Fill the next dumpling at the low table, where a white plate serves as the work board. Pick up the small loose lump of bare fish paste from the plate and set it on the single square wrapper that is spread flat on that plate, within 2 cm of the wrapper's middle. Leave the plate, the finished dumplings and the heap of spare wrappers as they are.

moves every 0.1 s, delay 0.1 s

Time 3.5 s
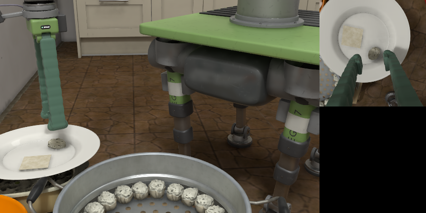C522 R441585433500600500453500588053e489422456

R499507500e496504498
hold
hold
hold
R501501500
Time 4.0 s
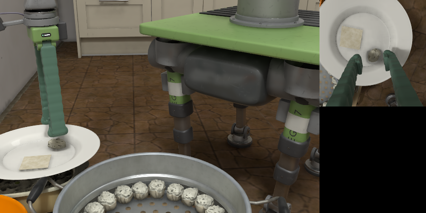C522 R440587433500600500453500588053e488423456

R500501500500500501495
R498503500498502505500
R496506500495504511500
R496509501493505515500
R497513501492505516500
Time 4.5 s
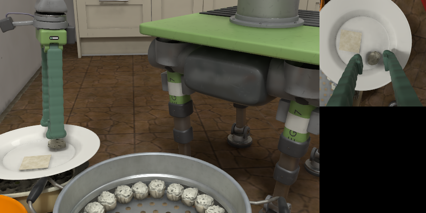C522 R439590433486599494457500590048e486419455

R497515500493504513500
R499515500495502508500
R500513500498501505500
R499509500
hold
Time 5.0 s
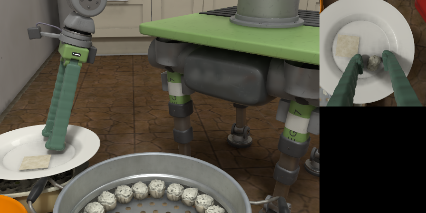C522 R439597433472595487461501592048e489426457

hold
R501500500500500500471
hold
R500501500
hold
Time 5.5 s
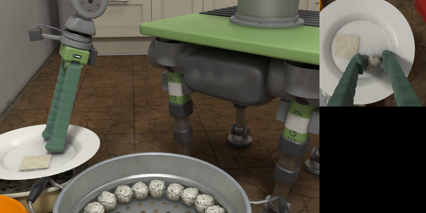C522 R439597433471595487461501592040e490427457

hold
hold
hold
hold
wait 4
R500494499
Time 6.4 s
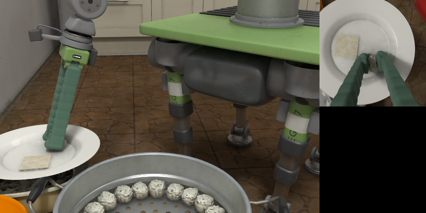C522 R439597433472595487461501592019e490427457

R499488496500500499500
R497485488
R495484481499499500500
R494487474498499501500
R493492470497500502500
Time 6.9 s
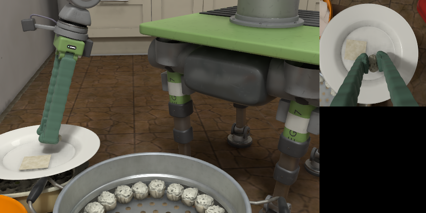C522 R437590425471595485460502592019e488420452

R494498470497500502500
R495501474497500502500
R497502485497500502500
hold
R500500499
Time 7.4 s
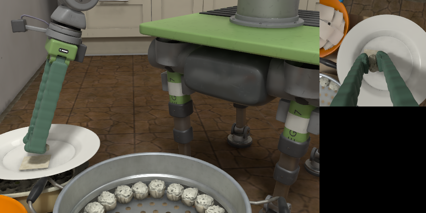C522 R434589415468593481460505592019e491423448

hold
hold
R500504500
R500508500500500501500
R500508501
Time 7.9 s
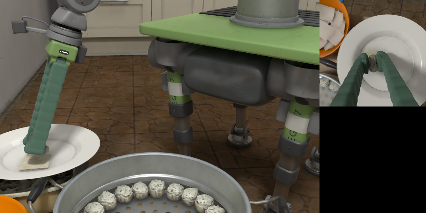C522 R435591415468593481460505592019e493425449

R500504500499500501500
hold
R501501501
R500501500
hold
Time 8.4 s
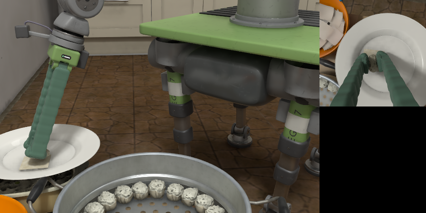C522 R435592415467592480460505592019e493427450

R500500500
R500500501500500500519
hold
R500500500
hold
hold
